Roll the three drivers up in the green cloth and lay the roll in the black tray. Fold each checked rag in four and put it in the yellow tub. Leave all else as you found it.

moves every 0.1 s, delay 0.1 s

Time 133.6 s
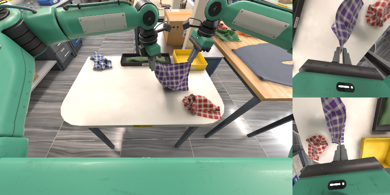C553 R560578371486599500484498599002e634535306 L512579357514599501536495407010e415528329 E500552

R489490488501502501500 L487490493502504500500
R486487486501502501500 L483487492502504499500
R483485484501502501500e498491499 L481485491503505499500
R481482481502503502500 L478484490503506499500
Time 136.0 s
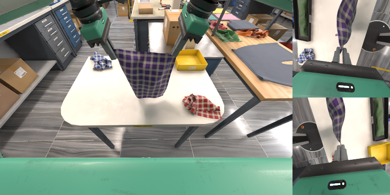C553 R529550341476596514504487599002e629517305 L475553342520597514502514401010e378524308 E500552

hold
hold
R501499499
L501500499
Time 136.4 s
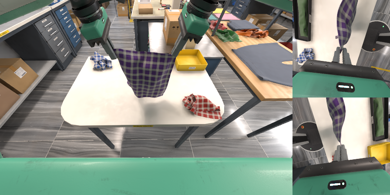C553 R529550341476596514504487599002e629517305 L475553342520597514502513401010e378524308 E500552

hold
hold
hold
hold
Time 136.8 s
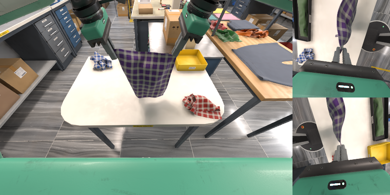C553 R529550341476596514504487599002e629517304 L476553342520597514502513401010e378524308 E500552

hold
hold
hold
hold
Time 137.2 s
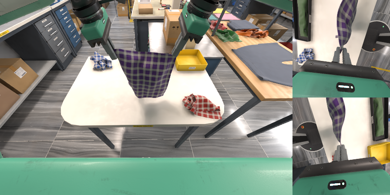C553 R529550341476596514504487599002e629517304 L476553342520597514502513401010e378524308 E500552

hold
hold
hold
R500500504 L500499504
